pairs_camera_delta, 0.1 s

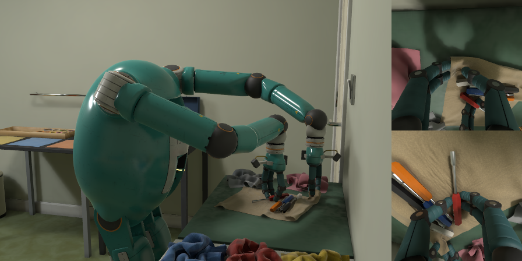R 256 215 1428, 0 98 17, -41 -16 90, 13, tips 0 -16 146, 12 14 147, -12 14 147. L 389 199 1437, -1 100 9, -37 8 -92, 17, tips 0 18 145, 12 -16 147, -12 -16 147. Base. Camera 1299, -1 -98 -17

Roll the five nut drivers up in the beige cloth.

R: position x=+0 y=+2 z=+0 rotation rx=+0.1 ry=+0.0 rz=+0.1 grip=-12 thumb thumb_x=+0 thumb_y=+14 thumb_z=-6 index index_x=+0 index_y=-11 index_z=-4 middle middle_x=+0 middle_y=-10 middle_z=-4 | L: position x=+2 y=-1 z=+6 grip=-1 thumb thumb_x=+0 thumb_y=+0 thumb_z=+0 index index_x=+0 index_y=+0 index_z=+0 middle middle_x=+0 middle_y=-1 middle_z=+0 | base forward=+0 left=+0 turn_left=+0.0
